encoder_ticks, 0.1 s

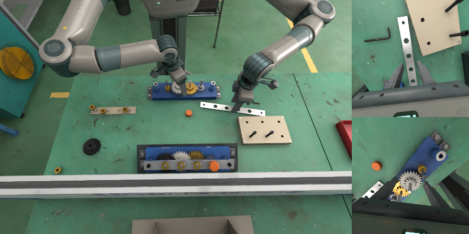R joints 80 29 -94 124 -99 76 -15, 440 -29 57, -7 19 -98, -94 -35 0, 92. L joints 75 41 -84 105 -102 89 -46, 587 206 43, 0 0 -100, 94 -35 0, 47. Torso joints 739. Base. Camera 933 -126 736, -44 7 -90, 18 98 -1
2960,2374,975,3456,916,2913,1876,92,2901,2511,1089,3244,883,3056,1521,47,739,0,0,2048

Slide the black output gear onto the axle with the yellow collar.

2978,2375,981,3463,936,2917,1880,92,2901,2511,1089,3244,883,3057,1521,47,739,0,0,2048
